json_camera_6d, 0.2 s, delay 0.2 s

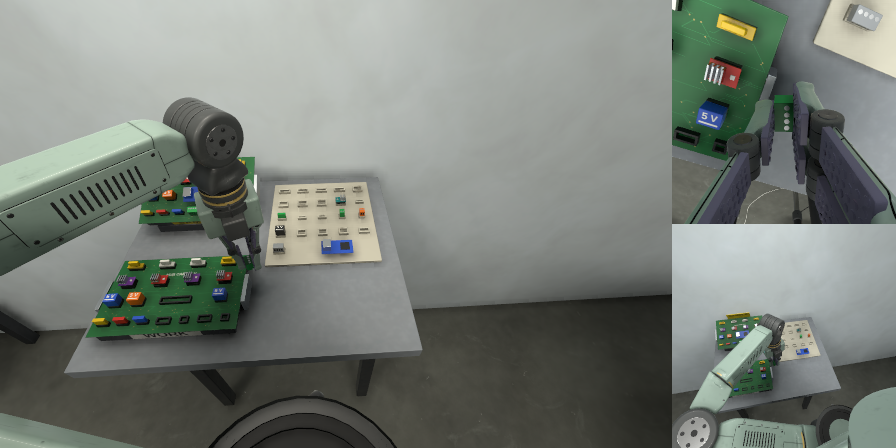R -159 60 543, 0 69 72, 91 -30 29, 12. Base. Camera 528, 0 -69 -72
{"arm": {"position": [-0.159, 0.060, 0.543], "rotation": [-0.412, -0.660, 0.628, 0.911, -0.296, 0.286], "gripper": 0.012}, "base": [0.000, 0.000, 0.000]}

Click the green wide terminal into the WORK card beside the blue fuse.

{"arm": {"position": [-0.247, 0.101, 0.504], "rotation": [-0.928, -0.266, 0.259, 0.372, -0.664, 0.648], "gripper": 0.000}, "base": [0.000, 0.000, 0.000]}
